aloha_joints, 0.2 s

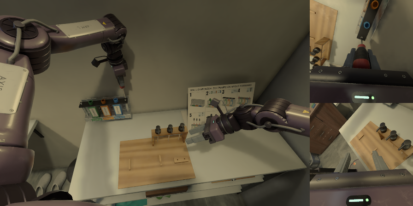R joints 103 45 -126 105 -23 33 -91, 448 -36 308, -16 73 -67, 91 -15 -38, 56. L joints 109 31 -129 55 -72 27 63, 642 351 348, 7 3 -100, 77 63 7, 29. Torso joints 920. Base. Head 16 47. Camera 136 23 810, 65 19 -73, 28 -96 0
[1.908, 0.539, -2.254, 0.956, -1.253, 0.464, 1.096, 0.26, 1.800, 0.789, -2.195, 1.835, -0.399, 0.579, -1.585, 0.51, 0.920, 0.000, 0.000, 0.000, 0.280, 0.820]

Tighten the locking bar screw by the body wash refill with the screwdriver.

[1.874, 0.557, -2.171, 0.936, -1.296, 0.408, 1.558, 0.00, 1.799, 0.788, -2.195, 1.834, -0.398, 0.579, -1.586, 0.51, 0.920, 0.000, 0.000, 0.000, 0.280, 0.820]
